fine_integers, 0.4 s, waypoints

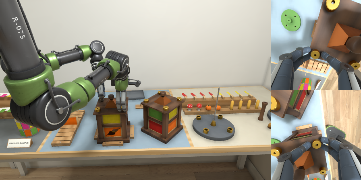R 498 -94 194, -5 -3 -100, -83 -56 6, 26, tips 0 -22 145, 12 21 146, -12 21 146. L 510 66 192, 4 4 -100, -62 -78 -6, 28, tips 0 23 145, 12 -22 147, -12 -22 147. Base. Camera -35 -636 624, 69 59 -42, 64 -77 -4
49847,-9442,19374,27253,-14515,-476,2650,0,-2229,14486,1152,2123,14598,-1151,2138,14638,50952,6639,19248,-29140,10222,-345,2781,0,2301,14535,1151,-2196,14658,-1151,-2185,14657,0,0,0

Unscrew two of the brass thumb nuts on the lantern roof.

49865,-9353,19303,26771,-15483,-400,2745,0,-2231,14481,1151,2151,14593,-1151,2154,14633,50927,6626,19269,-28792,11199,-340,2798,0,2265,14541,1152,-2240,14669,-1151,-2222,14667,-6,-6,0
